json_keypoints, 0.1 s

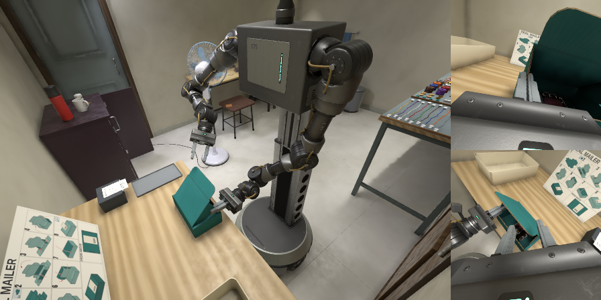R 437 -80 1036, 63 56 -54, 78 -48 40, 44. L 491 92 892, 99 4 13, 4 -100 4, 2. Base. Camera 690 583 1584, -41 -69 -60, -83 56 -8
{"right": {"points": [361.5, -147.4, 1101.2, 412.1, -64.7, 1023.7, 461.6, -95.5, 1049.3]}, "left": {"points": [372.1, 86.2, 876.4, 491.4, 80.8, 892.0, 490.6, 102.4, 891.1]}, "base": [0.0, 0.0, 0.000]}

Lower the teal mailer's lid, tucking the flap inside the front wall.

{"right": {"points": [385.6, -124.2, 1113.6, 423.6, -50.7, 1020.0, 481.5, -75.0, 1050.3]}, "left": {"points": [372.2, 86.5, 876.0, 491.4, 82.0, 892.1, 490.6, 101.9, 891.1]}}
